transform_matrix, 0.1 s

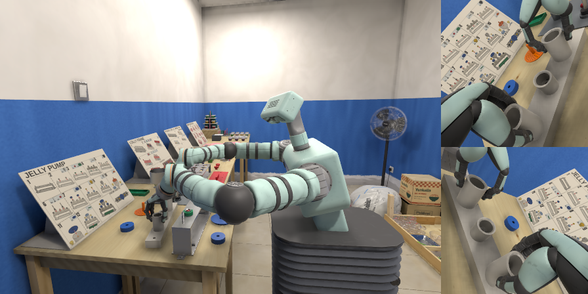R 657 67 67, 0 0 -100, 83 55 0, 31, tips 13 18 104, 18 61 105, 3 61 105. L 634 220 67, 0 0 -100, -96 28 0, 31, tips 13 -17 104, 18 -61 105, 3 -61 105. Base. Camera 286 951 467, 15 -97 -18, -99 -15 -2
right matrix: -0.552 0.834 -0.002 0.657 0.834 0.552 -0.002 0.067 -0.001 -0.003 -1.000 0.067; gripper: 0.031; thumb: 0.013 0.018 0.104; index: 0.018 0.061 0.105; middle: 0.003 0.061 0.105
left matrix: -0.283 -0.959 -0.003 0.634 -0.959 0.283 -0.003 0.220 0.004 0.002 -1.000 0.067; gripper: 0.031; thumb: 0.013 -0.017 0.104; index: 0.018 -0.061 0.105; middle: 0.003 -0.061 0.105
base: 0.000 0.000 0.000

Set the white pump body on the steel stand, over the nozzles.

right matrix: -0.552 0.834 0.000 0.657 0.834 0.552 -0.002 0.067 -0.001 -0.001 -1.000 0.095; gripper: 0.016; thumb: 0.015 0.046 0.094; index: 0.017 0.041 0.099; middle: 0.003 0.048 0.101
left matrix: -0.282 -0.959 0.000 0.635 -0.959 0.282 -0.003 0.221 0.003 0.000 -1.000 0.094; gripper: 0.016; thumb: 0.015 -0.045 0.094; index: 0.017 -0.042 0.099; middle: 0.003 -0.051 0.102
